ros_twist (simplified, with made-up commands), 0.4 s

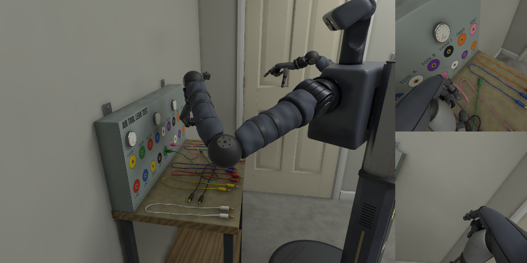R 524 -267 1141, 41 23 -88, 86 23 46, 72, tips 15 -12 123, 15 105 124, 6 44 74, -10 40 67, -21 39 60. L 451 361 1039, -22 -39 -89, -94 -17 31, 11, tips 17 -28 106, 18 -65 108, 7 -43 75, -10 -40 66, -22 -39 60. Base. Camera -278 963 1369, 73 -59 -35, -64 -77 -5

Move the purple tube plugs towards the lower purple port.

right_twist: {linear: {x: -0.116, y: -0.087, z: -0.126}, angular: {x: 0.01, y: 0.79, z: -0.39}}
right_gripper: {position: 0.072}
right_thumb: {thumb_x: 0.000, thumb_y: 0.000, thumb_z: 0.000}
right_index: {index_x: 0.000, index_y: 0.000, index_z: 0.000}
right_middle: {middle_x: 0.000, middle_y: 0.000, middle_z: 0.000}
right_ring: {ring_x: 0.000, ring_y: 0.000, ring_z: 0.000}
right_little: {little_x: 0.000, little_y: 0.000, little_z: 0.000}
left_twist: {linear: {x: 0.000, y: 0.000, z: 0.000}, angular: {x: 0.00, y: 0.00, z: 0.00}}
left_gripper: {position: 0.011}
left_thumb: {thumb_x: 0.000, thumb_y: 0.000, thumb_z: 0.000}
left_index: {index_x: 0.000, index_y: 0.000, index_z: 0.000}
left_middle: {middle_x: 0.000, middle_y: 0.000, middle_z: 0.000}
left_ring: {ring_x: 0.000, ring_y: 0.000, ring_z: 0.000}
left_little: {little_x: 0.000, little_y: 0.000, little_z: 0.000}
cmd_vel: {linear: {x: 0.000, y: 0.000}, angular: {z: 0.000}}
